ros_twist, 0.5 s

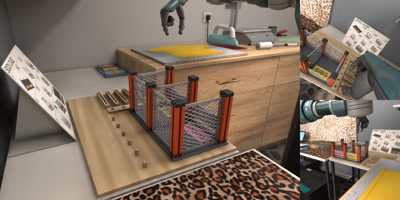R 455 -345 314, 0 18 -98, 100 -10 -1, 29, tips 15 17 124, 15 77 125, 7 44 73, -10 40 65, -21 39 59. Base. Camera 1011 380 401, -48 -79 -39, -85 52 -1

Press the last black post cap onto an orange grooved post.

twist: {linear: {x: -0.006, y: -0.003, z: 0.015}, angular: {x: 0.00, y: 0.00, z: 0.00}}
gripper: {position: 0.029}
thumb: {thumb_x: 0.000, thumb_y: 0.000, thumb_z: 0.000}
index: {index_x: 0.000, index_y: 0.000, index_z: 0.000}
middle: {middle_x: 0.000, middle_y: 0.000, middle_z: 0.003}
ring: {ring_x: 0.000, ring_y: 0.000, ring_z: 0.000}
little: {little_x: 0.000, little_y: 0.000, little_z: 0.000}
cmd_vel: {linear: {x: 0.000, y: 0.000}, angular: {z: 0.000}}
